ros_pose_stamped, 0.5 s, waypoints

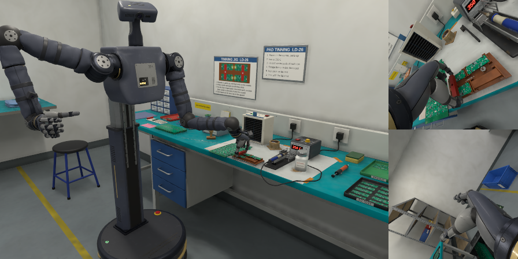R 278 -478 360, 79 59 15, 60 -80 -2, 96, tips 15 -12 123, 21 106 124, 4 106 125, -13 107 122, -28 104 102. L 456 362 33, -13 6 -99, -5 -100 -5, 46, tips 13 -5 124, 15 -86 123, 7 -45 63, -10 -43 56, -22 -42 51. Base. Camera 1207 -884 579, -64 72 -28, 75 66 -1
right_pose: {position: {x: 0.2783, y: -0.4781, z: 0.3604}, orientation: {x: -0.622, y: -0.198, z: -0.717, w: 0.246}}
right_gripper: {position: 0.0960}
right_thumb: {thumb_x: 0.0149, thumb_y: -0.0120, thumb_z: 0.1231}
right_index: {index_x: 0.0211, index_y: 0.1056, index_z: 0.1242}
right_middle: {middle_x: 0.0039, middle_y: 0.1063, middle_z: 0.1253}
right_ring: {ring_x: -0.0125, ring_y: 0.1067, ring_z: 0.1216}
right_little: {little_x: -0.0281, little_y: 0.1044, little_z: 0.1022}
left_pose: {position: {x: 0.4560, y: 0.3618, z: 0.0325}, orientation: {x: -0.997, y: 0.022, z: 0.065, w: 0.028}}
left_gripper: {position: 0.0455}
left_thumb: {thumb_x: 0.0135, thumb_y: -0.0050, thumb_z: 0.1236}
left_index: {index_x: 0.0153, index_y: -0.0864, index_z: 0.1235}
left_middle: {middle_x: 0.0066, middle_y: -0.0446, middle_z: 0.0631}
left_ring: {ring_x: -0.0099, ring_y: -0.0429, ring_z: 0.0558}
left_little: {little_x: -0.0217, little_y: -0.0417, little_z: 0.0510}
base: {forward: 0.0000, left: 0.0000, turn_left: 0.000}

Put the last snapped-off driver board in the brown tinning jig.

left_pose: {position: {x: 0.4548, y: 0.3654, z: 0.0554}, orientation: {x: -0.998, y: 0.017, z: 0.060, w: 0.026}}
left_gripper: {position: 0.0483}
left_thumb: {thumb_x: 0.0150, thumb_y: -0.0030, thumb_z: 0.1248}
left_index: {index_x: 0.0153, index_y: -0.0893, index_z: 0.1256}
left_middle: {middle_x: 0.0066, middle_y: -0.0436, middle_z: 0.0725}
left_ring: {ring_x: -0.0098, ring_y: -0.0410, ring_z: 0.0613}
left_little: {little_x: -0.0216, little_y: -0.0392, little_z: 0.0551}
base: {forward: 0.0001, left: 0.0000, turn_left: 0.001}
